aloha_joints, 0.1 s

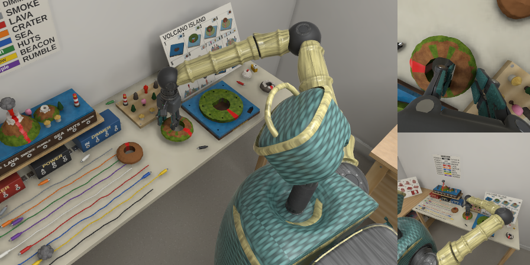R joints 110 29 62 104 103 68 -50, 721 -39 50, 0 1 -100, 88 48 1, 47. Torso joints 580. Base. Camera -184 469 1204, 52 -39 -76, -53 -85 6
[1.912, 0.507, 1.079, 1.814, 1.799, 1.190, -0.876, 0.42, 0.580, 0.000, 0.000, 0.000]

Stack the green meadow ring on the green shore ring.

[1.956, 0.573, 1.077, 1.826, 1.827, 1.226, -0.889, 0.37, 0.580, 0.000, 0.000, 0.000]
